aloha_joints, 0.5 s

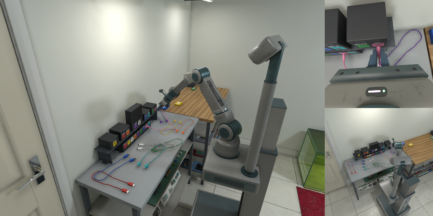R joints 27 36 -8 96 59 26 -78, 651 -299 131, 61 -3 -79, -6 -100 -1, 10. Torso joints 472. Base. Camera 65 1116 848, 33 -85 -42, -93 -36 0
[0.471, 0.628, -0.141, 1.667, 1.037, 0.456, -1.358, 0.09, 0.472, 0.000, 0.000, 0.000]

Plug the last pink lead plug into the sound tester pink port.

[0.443, 0.665, -0.161, 1.606, 1.013, 0.467, -1.305, 0.00, 0.472, 0.000, 0.000, 0.000]
